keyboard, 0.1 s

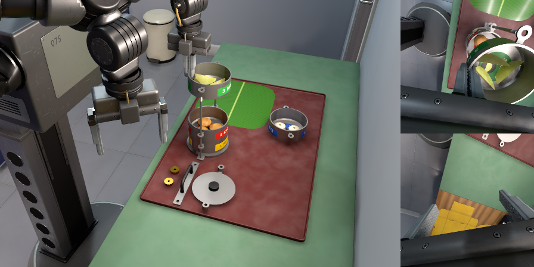R -127 506 577, 0 100 0, 96 0 29, 110. L -26 605 993, -1 100 0, 95 1 -30, 3. Base. Camera 867, 0 64 77, 100 -1 0

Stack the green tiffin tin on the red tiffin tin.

L> f5 s1 x3
